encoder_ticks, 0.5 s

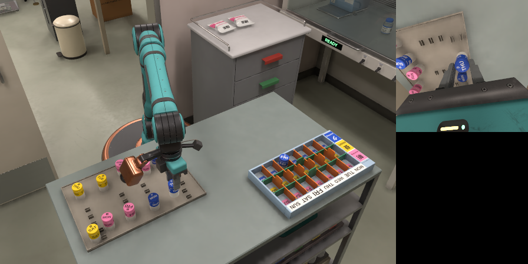R joints 27 12 82 0 86 70, 709 -325 989, 0 0 -100, 99 -11 -1, 33. Base. Camera 1380 -734 1869, -60 46 -65, 62 79 -2
2351,2190,2978,2048,3026,2842,33,0,0,2048

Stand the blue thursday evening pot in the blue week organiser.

2239,2177,2957,2050,3060,2954,28,0,0,2048
